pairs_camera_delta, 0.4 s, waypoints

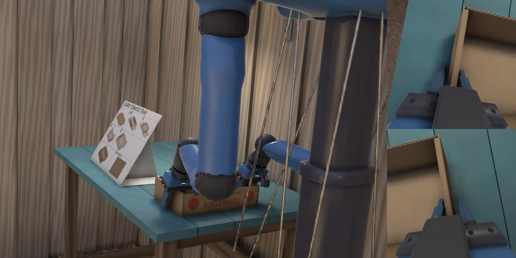R 175 229 1678, -30 79 54, 86 -3 51, 34. L -74 238 1531, -28 79 54, 86 -4 51, 34. Base. Camera 527, 7 -98 -17

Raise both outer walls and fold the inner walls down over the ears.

R: position x=+4 y=-67 z=-7 rotation rx=+0.3 ry=+0.0 rz=+0.0 grip=+41 | L: position x=+1 y=-68 z=-10 rotation rx=+0.3 ry=-0.1 rz=+0.8 grip=+41 | base forward=+0 left=+0 turn_left=+0.0
